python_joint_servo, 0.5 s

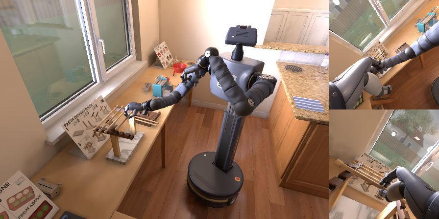R joints 43 12 -26 78 -38 -90 72, 698 -322 292, 33 -39 -86, 40 -76 50, 8, tips 15 34 124, 24 57 126, 6 58 125, -10 42 56, -22 42 51. L joints 90 12 -52 109 85 -93 25, 394 -70 533, 0 0 -100, -36 93 0, 45, tips 15 -17 124, 24 -77 125, 6 -77 125, -10 -40 66, -21 -39 59. Torso joints 810. Base. Camera 1200 636 1059, -54 -63 -56, -76 65 0
right.servo_j([0.749, 0.209, -0.451, 1.355, -0.656, -1.570, 1.254])
right.gripper.move(0.008)
right.move_thumb(0.015, 0.034, 0.124)
right.move_index(0.024, 0.057, 0.126)
right.move_middle(0.006, 0.058, 0.125)
right.move_ring(-0.010, 0.042, 0.056)
right.move_little(-0.022, 0.042, 0.051)
left.servo_j([1.571, 0.213, -0.904, 1.895, 1.486, -1.628, 0.445])
left.gripper.move(0.045)
left.move_thumb(0.015, -0.017, 0.124)
left.move_index(0.024, -0.077, 0.125)
left.move_middle(0.006, -0.077, 0.125)
left.move_ring(-0.010, -0.040, 0.066)
left.move_little(-0.021, -0.039, 0.059)
torso.move(0.810)
base.move(0.000, 0.000, 0.000)

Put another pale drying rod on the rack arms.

right.servo_j([0.748, 0.216, -0.466, 1.333, -0.643, -1.561, 1.283])
right.gripper.move(0.000)
right.move_thumb(0.015, 0.043, 0.122)
right.move_index(0.023, 0.053, 0.124)
right.move_middle(0.006, 0.055, 0.124)
right.move_ring(-0.010, 0.043, 0.056)
right.move_little(-0.021, 0.041, 0.052)
left.servo_j([1.571, 0.213, -0.903, 1.894, 1.487, -1.628, 0.445])
left.gripper.move(0.046)
left.move_thumb(0.015, -0.016, 0.124)
left.move_index(0.024, -0.077, 0.126)
